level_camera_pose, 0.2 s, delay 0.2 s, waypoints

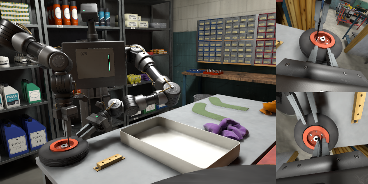R -296 355 819, 0 100 -1, 73 0 -68, 4. L -262 396 889, -66 39 -64, -70 0 72, 28. Base. Camera 460, -1 23 97, 100 3 0
R426589455500600499573500432004 L435599472434539436430500572028 B500500500

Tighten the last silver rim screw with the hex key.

R426589455500600499492499400000 L435601472434540436430500572028
